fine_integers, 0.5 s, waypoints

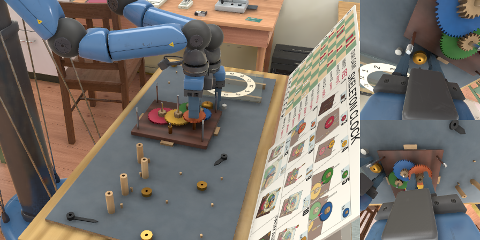R 569 -70 86, 0 0 -100, 18 -98 0, 20. L 568 81 21, 0 0 -100, -94 -34 0, 50. Base. Camera 822 -965 685, -26 79 -56, 95 31 0
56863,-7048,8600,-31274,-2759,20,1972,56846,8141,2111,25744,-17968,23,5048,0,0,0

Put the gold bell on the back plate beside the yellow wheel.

56853,-7051,7400,-31265,-2759,6,3068,56823,8172,2121,25777,-17980,38,2690,-15,1,-1
